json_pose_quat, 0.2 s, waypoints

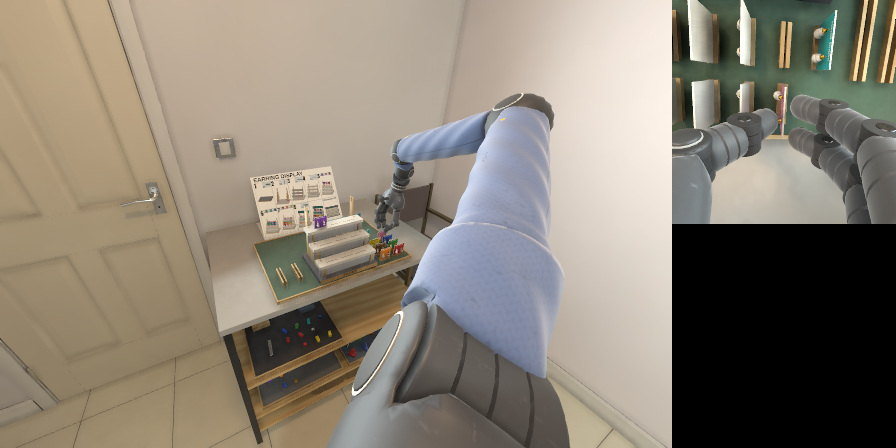R 375 -1076 93, 20 7 -98, 81 -57 12, 9, tips 0 -17 177, 15 15 178, -15 15 178. Base. Head -62 28. Camera 95 -91 654, 41 -77 -48, -88 -47 0
{"arm": {"position": [0.375, -1.076, 0.093], "rotation": [0.016, 0.879, 0.465, 0.104], "gripper": 0.009, "thumb": [0.000, -0.017, 0.177], "index": [0.015, 0.015, 0.178], "middle": [-0.015, 0.015, 0.178]}, "base": [0.000, 0.000, 0.000], "head": [-1.083, 0.495]}

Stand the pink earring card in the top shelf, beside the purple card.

{"arm": {"position": [0.380, -1.073, 0.067]}, "base": [0.000, 0.000, -0.001], "head": [-1.082, 0.495]}
